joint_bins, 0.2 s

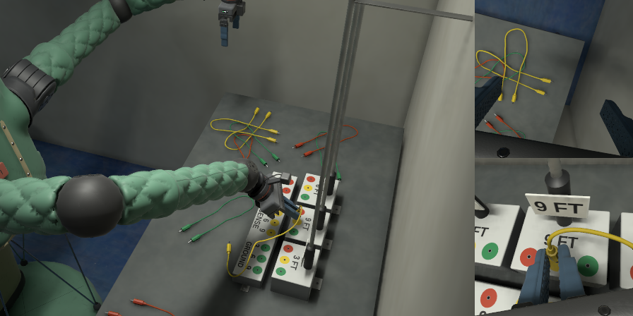R joints 114 5 -125 92 -121 43 91, 893 197 104, 68 23 -70, 33 -94 0, 11. L joints -32 87 59 105 94 -116 14, 539 720 302, 0 0 -100, 0 100 0, 110. Torso joints 509. Base. Camera 1032 -835 1249, -21 71 -68, 95 30 1

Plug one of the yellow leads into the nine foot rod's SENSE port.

127 128 128 128 126 128 129 0 128 128 128 128 128 128 128 255 128 128 128 128
